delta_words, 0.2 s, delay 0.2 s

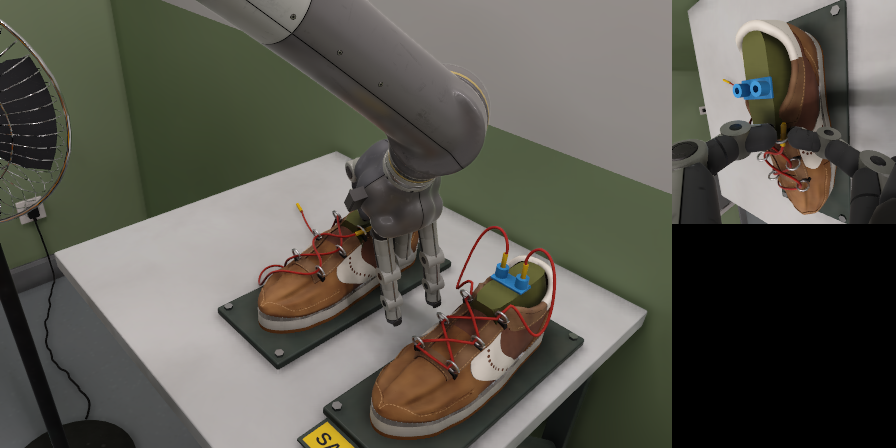R 61 433 675, -15 80 58, 42 58 -70, 9, tips 0 -19 157, 30 122 159, 0 14 158, -30 124 158. Camera 551, 1 54 84, 100 -3 0

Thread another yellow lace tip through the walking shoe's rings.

R right 1 down 7 away 3 tipaway 7 ccw 2 tipleft 7 open 3t500500501i500502498m500503502r500501499
